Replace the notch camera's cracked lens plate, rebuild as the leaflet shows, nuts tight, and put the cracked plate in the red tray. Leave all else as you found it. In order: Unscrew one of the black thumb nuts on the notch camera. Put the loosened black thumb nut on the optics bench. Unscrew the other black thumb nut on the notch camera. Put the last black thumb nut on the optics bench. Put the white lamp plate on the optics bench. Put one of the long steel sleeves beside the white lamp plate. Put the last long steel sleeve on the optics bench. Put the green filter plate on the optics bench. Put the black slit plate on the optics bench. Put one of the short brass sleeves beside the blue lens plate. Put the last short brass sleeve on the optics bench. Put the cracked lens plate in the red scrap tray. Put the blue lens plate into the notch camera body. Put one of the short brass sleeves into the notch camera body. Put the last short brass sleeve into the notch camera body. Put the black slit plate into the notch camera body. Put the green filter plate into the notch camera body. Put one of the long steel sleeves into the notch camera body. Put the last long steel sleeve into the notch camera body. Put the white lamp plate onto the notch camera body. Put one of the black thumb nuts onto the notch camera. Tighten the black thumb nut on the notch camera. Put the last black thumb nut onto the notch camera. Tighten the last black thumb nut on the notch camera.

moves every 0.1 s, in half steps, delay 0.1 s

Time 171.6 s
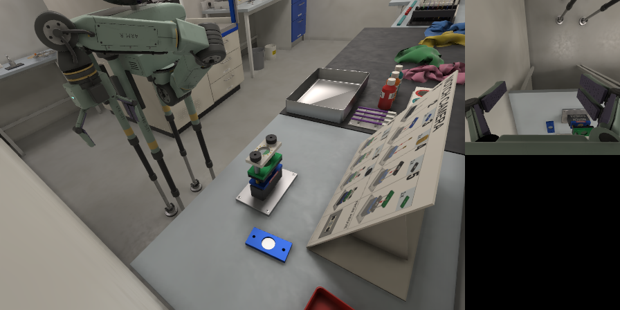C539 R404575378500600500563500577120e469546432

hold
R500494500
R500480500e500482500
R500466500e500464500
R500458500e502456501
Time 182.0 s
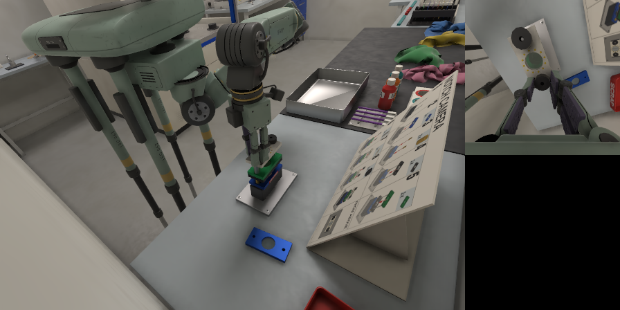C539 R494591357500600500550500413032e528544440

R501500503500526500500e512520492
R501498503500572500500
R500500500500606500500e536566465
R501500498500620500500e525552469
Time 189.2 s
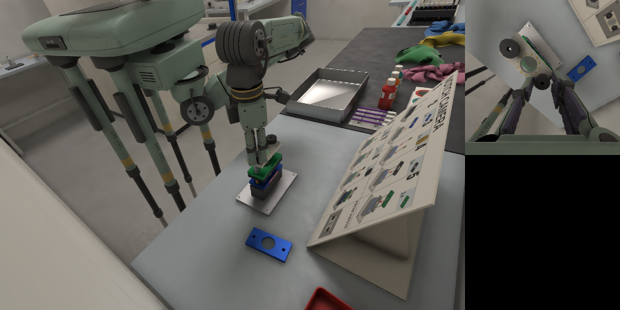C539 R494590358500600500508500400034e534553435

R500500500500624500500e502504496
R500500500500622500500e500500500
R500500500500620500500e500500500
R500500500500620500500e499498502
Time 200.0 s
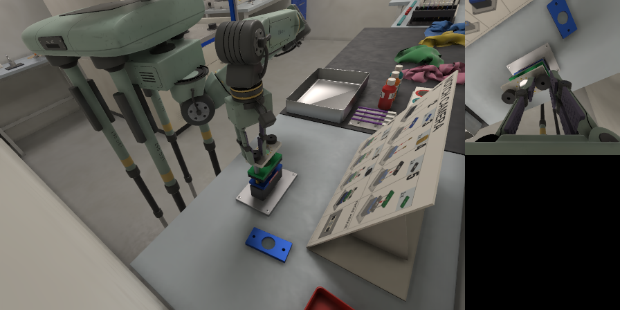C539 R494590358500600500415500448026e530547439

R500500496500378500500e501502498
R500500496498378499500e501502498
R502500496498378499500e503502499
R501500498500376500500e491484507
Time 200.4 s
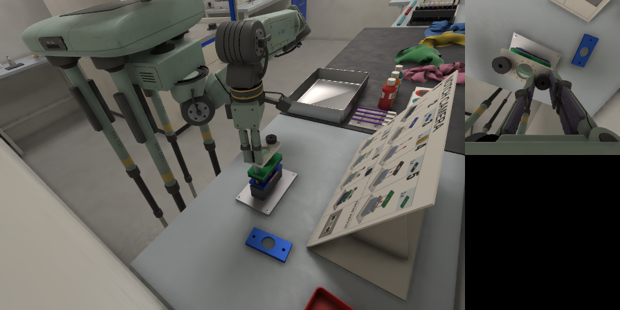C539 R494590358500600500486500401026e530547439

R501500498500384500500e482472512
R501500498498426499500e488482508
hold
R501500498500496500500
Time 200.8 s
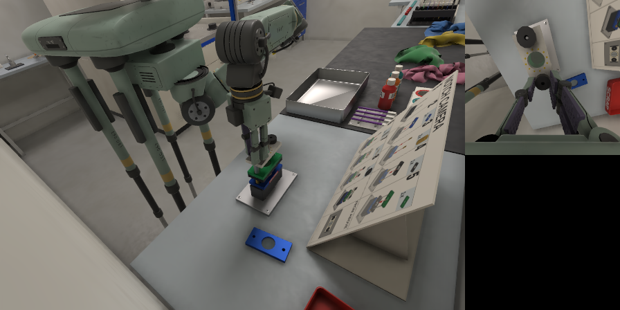C539 R494590358500600500558500419026e528543440

hold
R501500498500500500510
R501500498500502500508
hold
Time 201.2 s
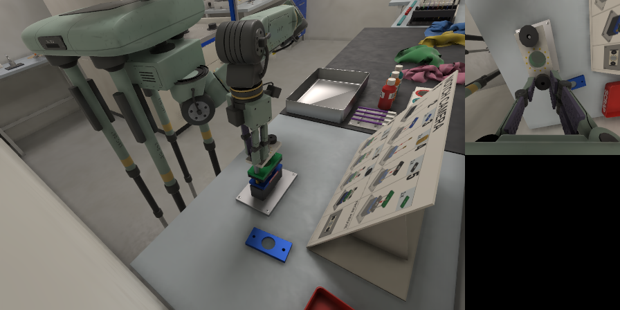C539 R494590358500600500560500420028e528543440

hold
R500500500500508500500
R500500500500550500500
R500500500500594500500e533558472
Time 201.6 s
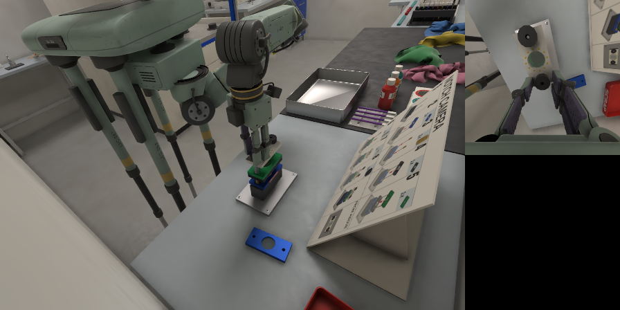C539 R494590358500600500558500418034e528544440

R502500501500618500500
R502500501500622500500e527554472
R500500500500622500500e511524483
R498500499501622498500e503504493
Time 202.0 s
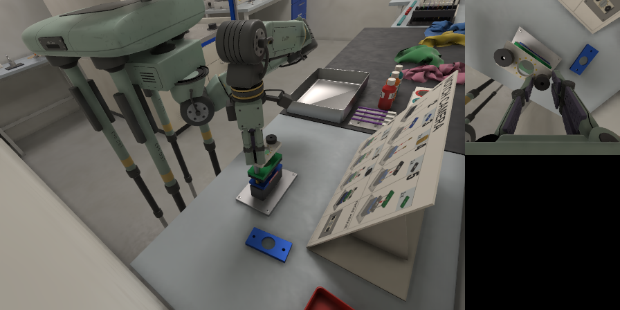C539 R494590358499600500485500401034e535556434

R500500500498620499500e500500500
R500500500500622500500e499498502
R500500500500620500500e498496504
R500500500500622500500e497494503
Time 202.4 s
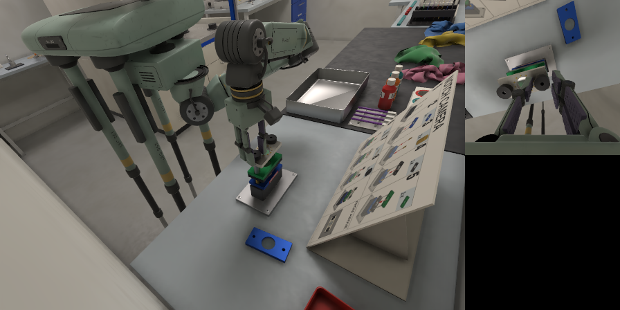C539 R494590358500600500413500450034e535556433

R500500500500622500500e502504501
R500500500500620500500e503508497
R500500500500622500500e503504499
R500500500500622500500e500500500
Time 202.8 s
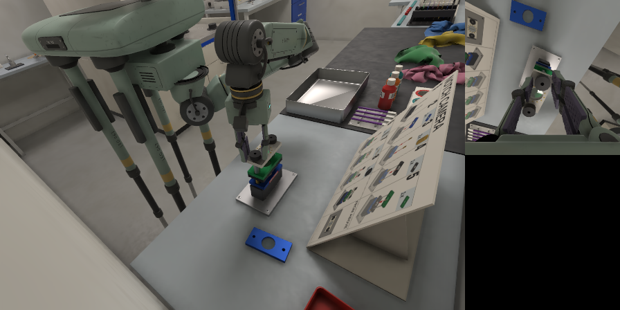C539 R494590358500600500407500537034e535557433

R500500500500622500500e499498502
R500500500500620500500e497494503
R500500500500622500500e496492505
R500500500500620500500e502504496
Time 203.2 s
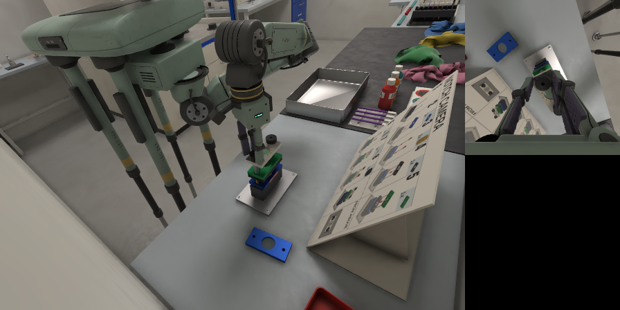C539 R494590358500600500471500596034e535556433

R500500500500622500500e505510493
R500500500500620500500e502504496
R500500500500620500500e498496504
R500500500500622500500e497494503
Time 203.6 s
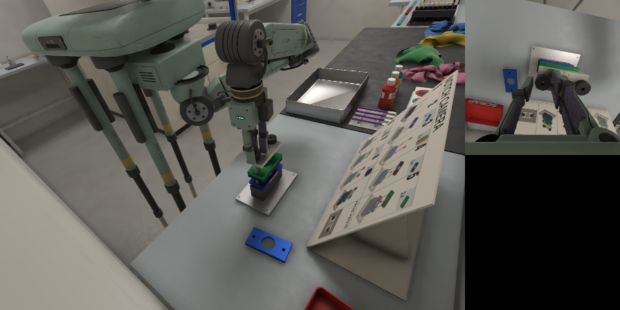C539 R494590358500600500556500583034e535557433

R500500500500620500500e497494503
R500500500500612500488e505510493
R500500500500574500500
hold
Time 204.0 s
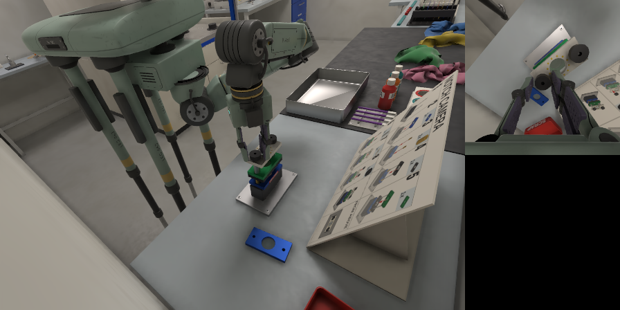C539 R494590358500600500599500511034e535557433

hold
hold
hold
R500500500500492500495
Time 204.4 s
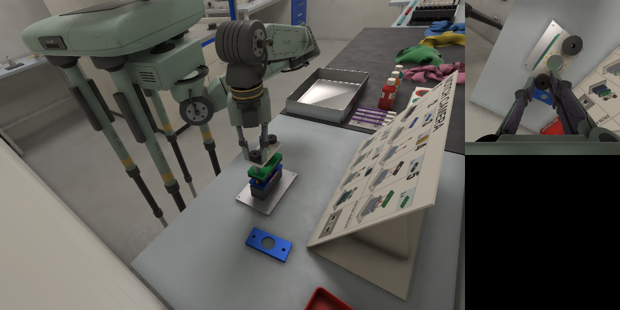C539 R494590358500600500600500499026e536559432

R500500500500450500500
R500500500500406500500e473442534
R500500500500384500500
R500500500500380500500e472452525
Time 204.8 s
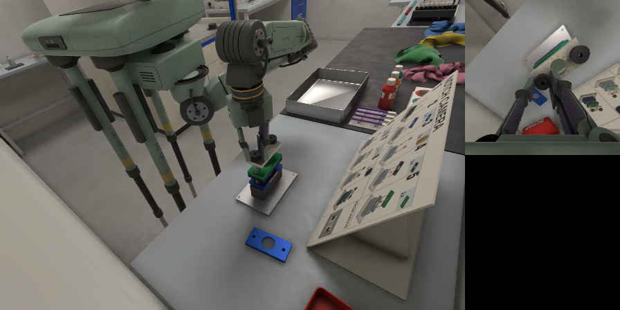C539 R494590358500600500594500534026e533553436

R500500500500378500500e488480508
R500500500500378500500e498496499
R498500499500376500500e500498500
R498500499500378500500e498496499
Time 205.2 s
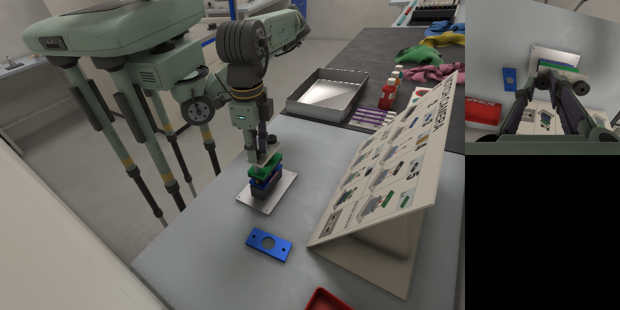C539 R494590358500600500533500594026e530546439

R498500499500378500500e497496501
R498500499500380500500e498498499
R498500499500380500500e503504497
R498500499500376500500e504506495
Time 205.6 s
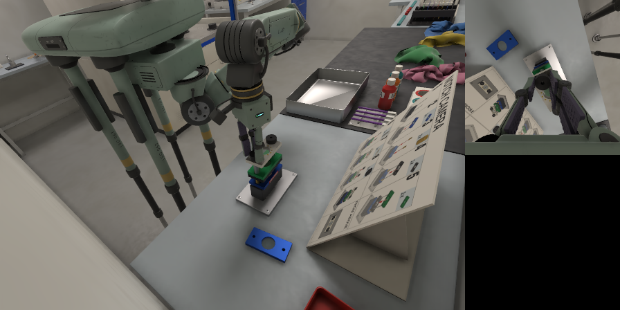C539 R494590358500600500448500585026e529546439

R499500497500376500500e504506495
R499500497500380500500e503506497
R499500497500380500500e503504497
R499500497498376499500e503502499
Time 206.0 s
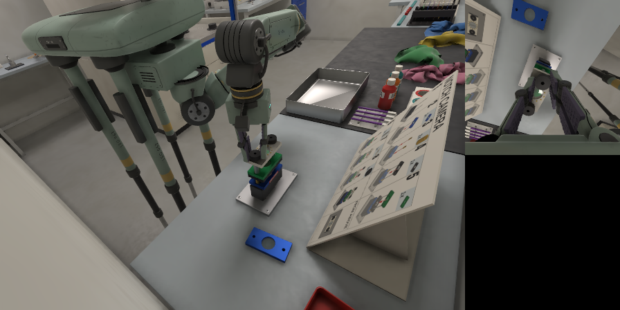C539 R494590358500600500401500512026e530547439

R499500497498376499500e500500500
R499500497498378499500e497498501
R501500498500380500500e497496501
R501500498500376500500e500498500
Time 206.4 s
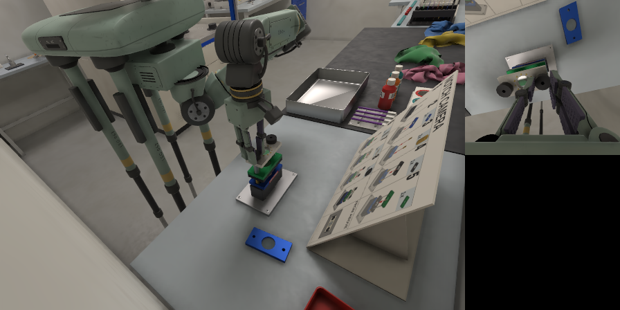C539 R494590358500600500428500430026e530547439

R501500498500378500500e500500500
R501500498498378499500e500502500
R501498498498380499500e491486507
R501498498500386500500e491484507
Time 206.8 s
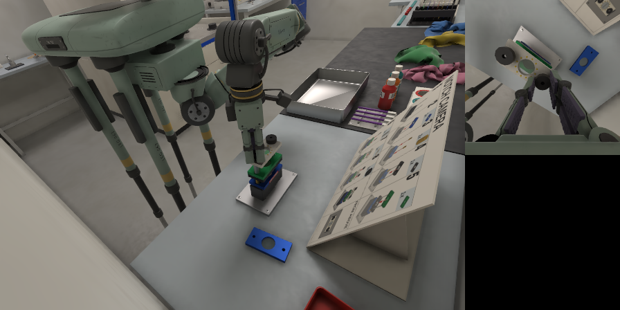C539 R494590358500600500510500400026e530546439

R501496498500428500500
R502496501500472500500
R500496500e502502501
R500498500
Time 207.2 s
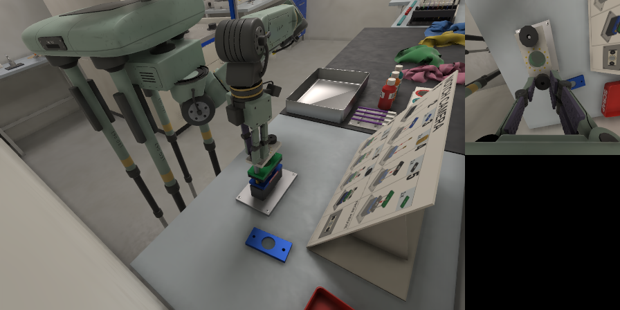C539 R494589358500600500561500421026e528543440

hold
hold
R500490500
R503480499500504500500
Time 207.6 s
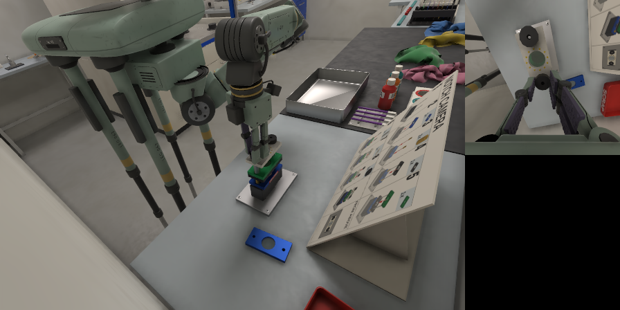C539 R494589358500600500561500420026e528544440

R509474495500530500500
R516476487500560500500
R523486481500584500500e530548458
R526498478501598498500e534560453
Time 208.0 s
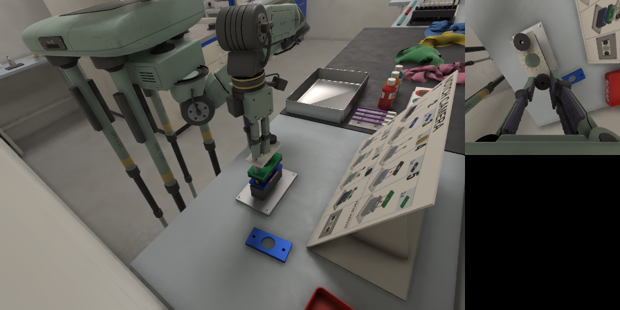C539 R496584356500600500542500409026e530546437

R529510477501606498500e522542468
R529518477500608500500e505512489
R529524477500612500500e502506494
R531530478498610499500e506512496
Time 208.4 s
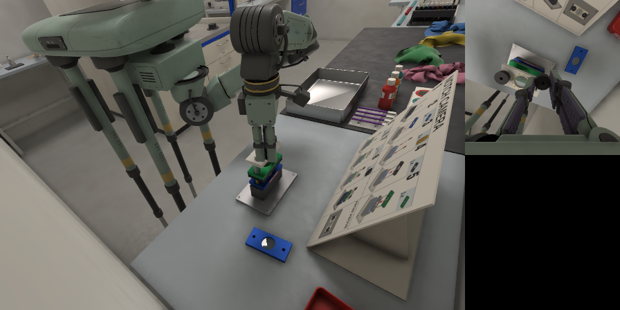C539 R502585352499600501468500405026e534554430

R531536478498612499500e507518494
R529536477498612499500e507518494
R530536475498614499500e506516492
R529536477500612500500e505510493
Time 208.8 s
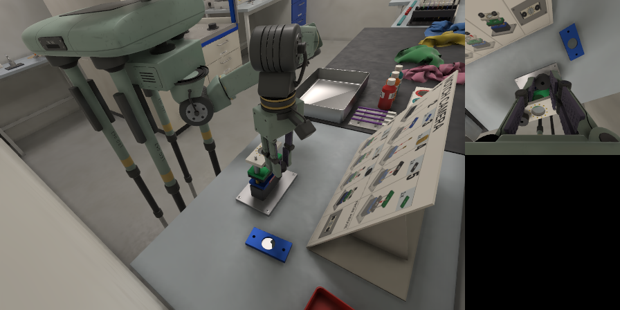C539 R508593347500600500409500459026e536557429

R531540478500612500500e503510493
R529544477498606499500e507520494
R522576483498584499500e513546495
R515604489500556500500
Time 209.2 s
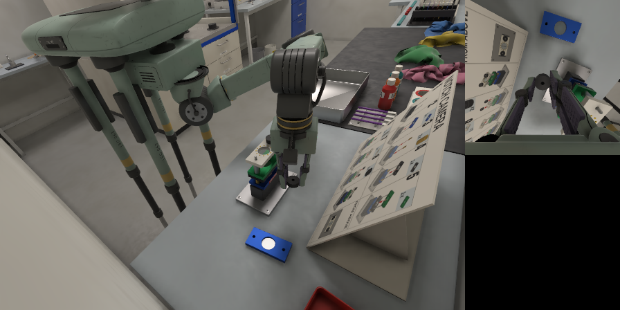C539 R515601342500600500407500537026e537561427

R507610494500530500500
R501592498
R499562502
R499532502
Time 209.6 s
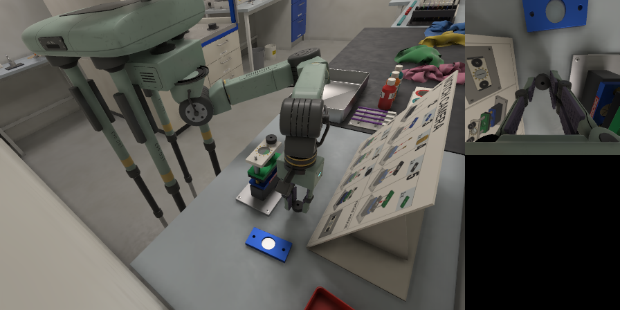C539 R517623340500600500421500561026e540573427

hold
R500502500
hold
hold
R500500500500500500513
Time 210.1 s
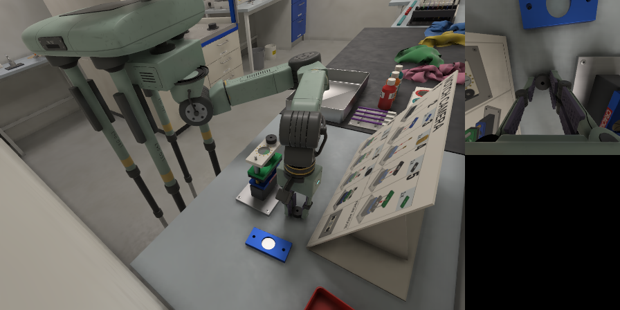C539 R517627340500600500420500561026e540575427

hold
hold
hold
R500496500
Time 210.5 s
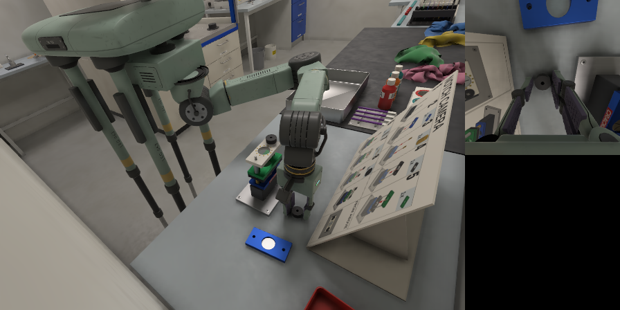C539 R517627340500600500420500561039e540575427

R500484500
R500466500
R500430500
R499400502500504500500
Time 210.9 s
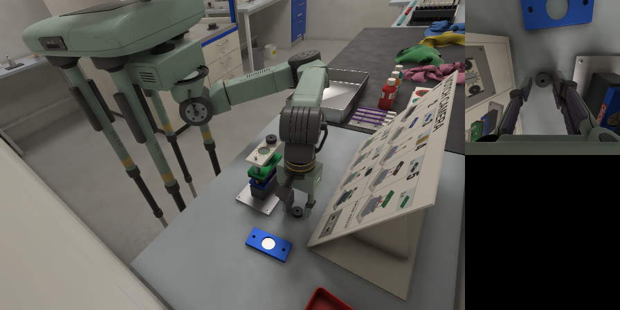C539 R517623341500600500420500561039e540573427

R497388512500524500500e482426508
R493392523500548500500e481434516
R487412536500574500500e487462521
R484432545500596500500e490476530
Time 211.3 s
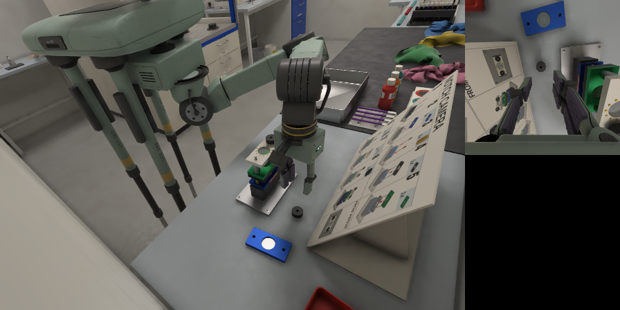C539 R516601343500600500432500573039e537560429

R484446550502604501500e487472538
R484450550502604501500e490482535
R484458550502604501500e489484537
R484470550500606500500e487484542
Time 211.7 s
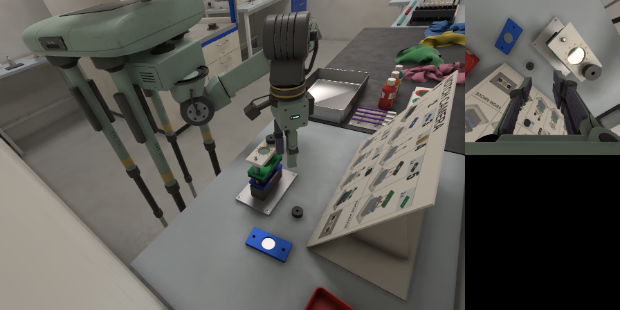C539 R512588353500600500497500600039e534555436

R484484550500604500500e492496542
R484492550502604501500e495506539
R485498548502600501500e492504540
R486502546500598500500e489502543
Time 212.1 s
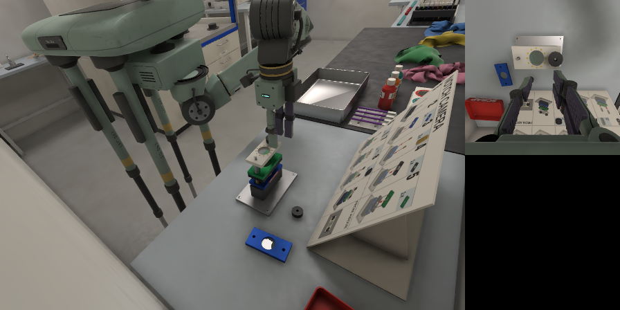C539 R508583365500600500575500566039e532554448

R488512540500586500500e494512536
R490524530502566501500e505530519
R495534517502538501500e508532512
R498536506500514500478e500512511
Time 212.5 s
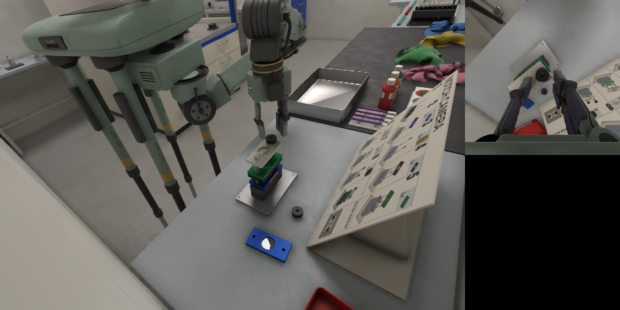C539 R506586372500600499598500520039e531557453

R500524500e496500509
Re497496503
R500500500
hold
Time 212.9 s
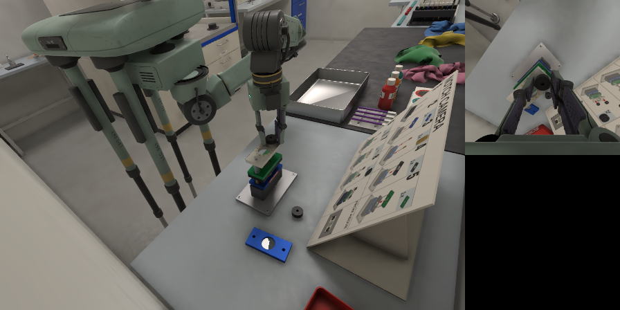C539 R506591373500600500599500513027e531559455

hold
hold
hold
hold
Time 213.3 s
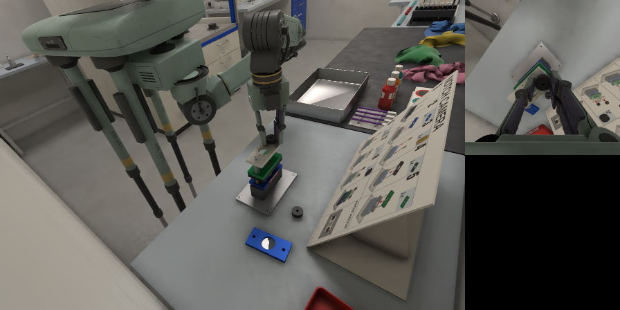C539 R506591373500600500599500514026e531559455

hold
R502498501500452500500
R502498501500402500500e461436527
R502498501501380498500
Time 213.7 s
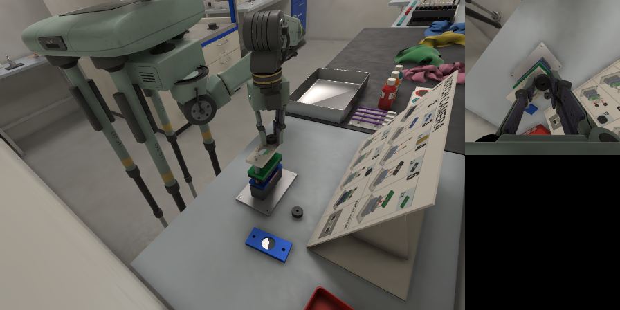C539 R506591373500600499593501536026e528553458

R502498501502378501500e470454516
R502498501502378501500e490484504
R502498501500378500500e498496499
R500498500500378500500e500498500
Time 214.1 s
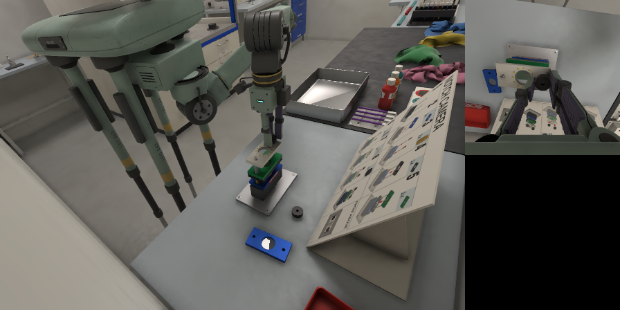C539 R506591373500600500532500595026e524547460

R500498500500378500500e503504497
R499498502500380500500e503506497
R499498502500380500500e501502498
R500498500500378500500e498498499
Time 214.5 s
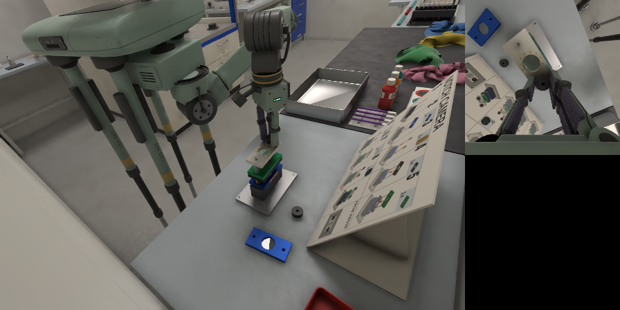C539 R506591373500600500457500590026e524548460

R500498500500378500500e496494498
R500498500500378500500e496494500
R498498499500378500500e497494501
R498498499500378500500e498496499
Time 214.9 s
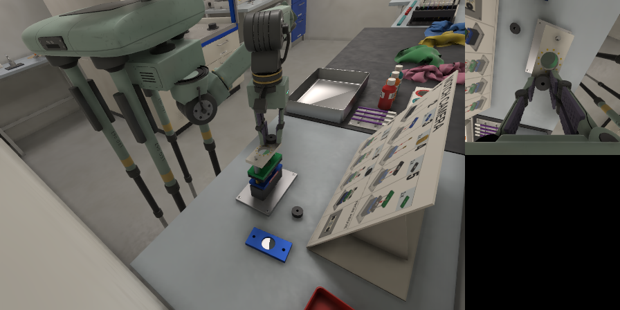C539 R506591373500600500401500512026e523547460

R498498499500380500500e501498498
R498498499500378500500e501500498
R499498497500380500500e503502497
R501498498500380500500e505506498
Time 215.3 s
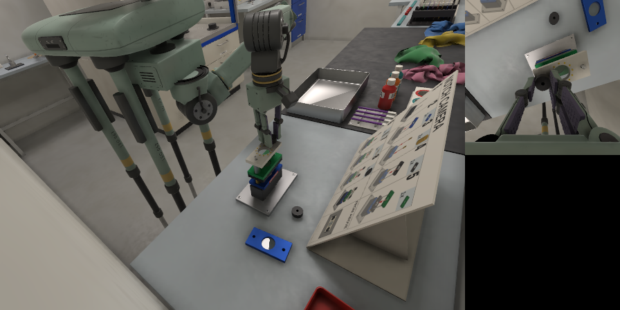C539 R506591373500600500421500439026e523547460

R501498498500382500500e503504497
R501498498500382500500e500498500
R501498498500378500500e497494501
R501498498500376500500e492488503
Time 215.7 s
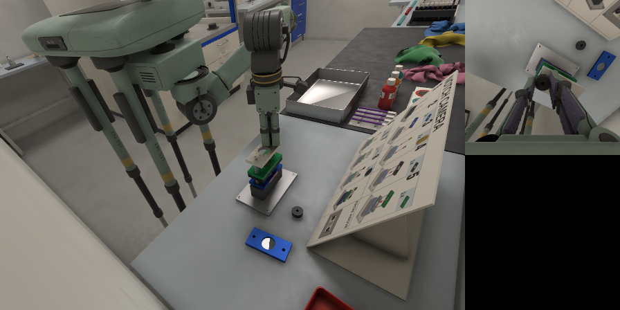C539 R506591373500600500496500400026e524547460

R501498498500386500500e495494502
R501498498500430500500e501502498
hold
R503498499500496500500
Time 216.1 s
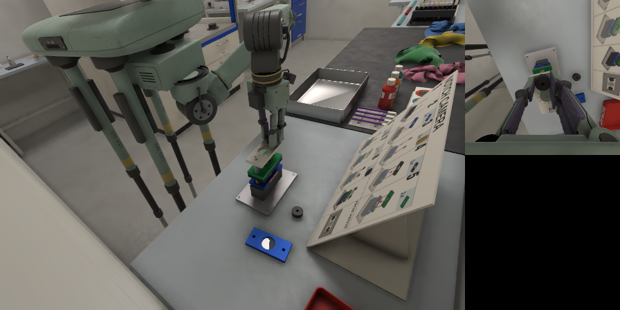C539 R506591373500600500565500424026e523547460

hold
R503498499500500500510
R503498499500500500508
hold
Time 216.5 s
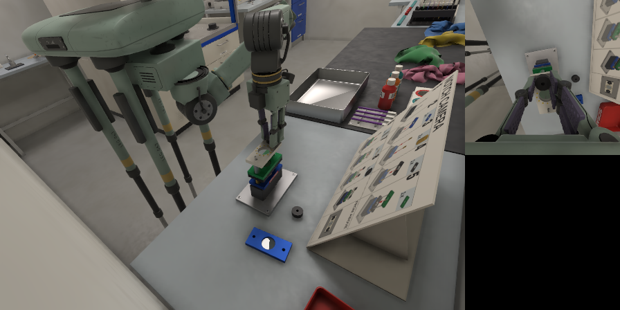C539 R506591373500600500567500426027e523547460

hold
R498500499500510500500
R498500499500550500500
R500500500500592500500e540558475
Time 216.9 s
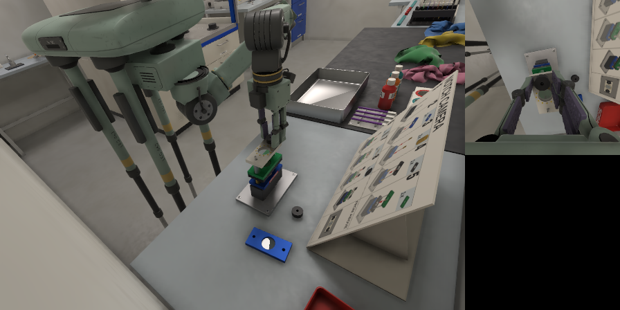C539 R506590373500600500565500424034e523547460

R502502501500616500500e535552478
R500502500500618500500e513520490
R499500502501622498500e502504494
R500500500500618500500e501502498
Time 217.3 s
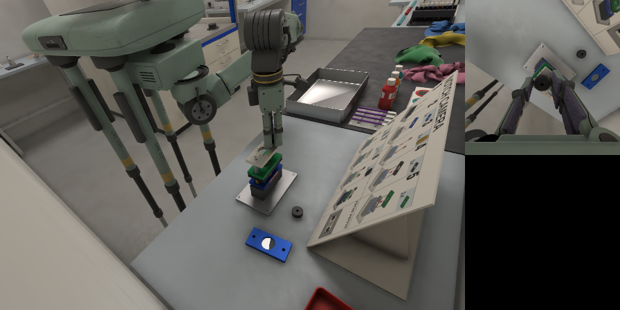C539 R506590373500600500494500400034e529555456

R500500500500620500500e500500500
R500500500500618500500e500500500
R500500500500620500500e500500500
R500500500500620500500e499498502
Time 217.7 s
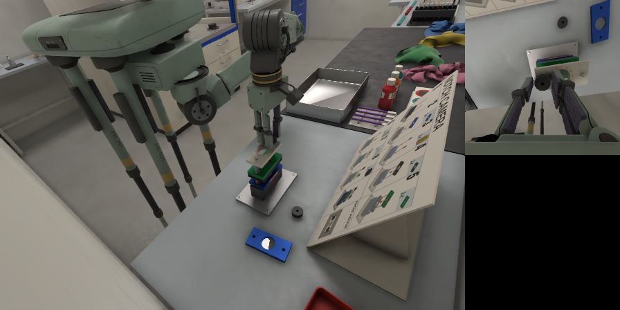C539 R506590373500600500420500440034e529556456

R500500500500620500500e503504499
R500500500500618500500e503506497
R500500500500620500500e503508497
R500500500500620500500e501502498
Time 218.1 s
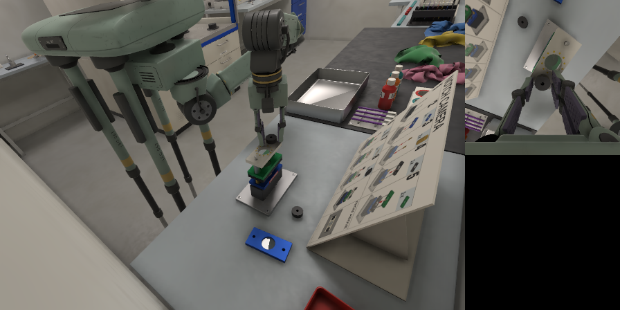C539 R506591373500600500403500523034e530557456

R500500500500622500500e500500500
R500500500500618500500e499498502
R500500500500618500500e497496501
R500500500500620500500e497496501
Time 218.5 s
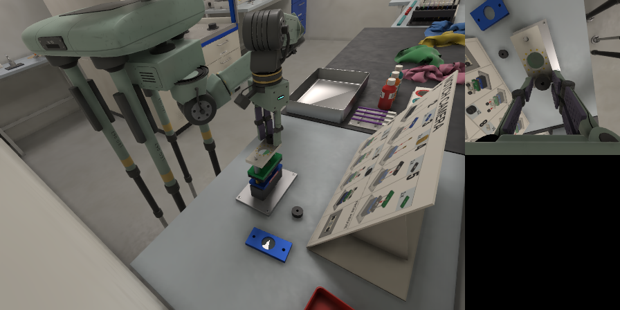C539 R506591373500600500466500594034e530557456

R500500500500620500500e500500500
R500500500500618500500e501500498
R500500500500620500500e501500498
R500500500500618500500e501502498
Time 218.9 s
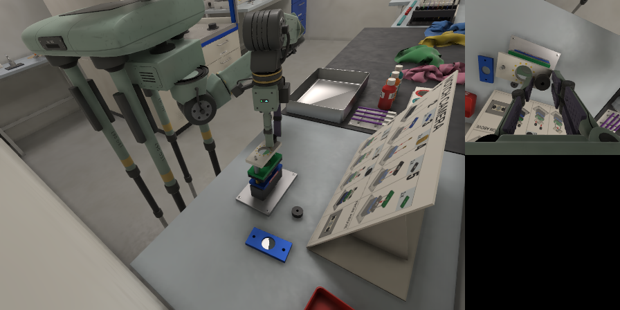C539 R506590373500600500541500591034e530557456

R500500500500618500500e501502498
R500498500500610500488e509516489
R500498500500570500500
R500500500500528500500
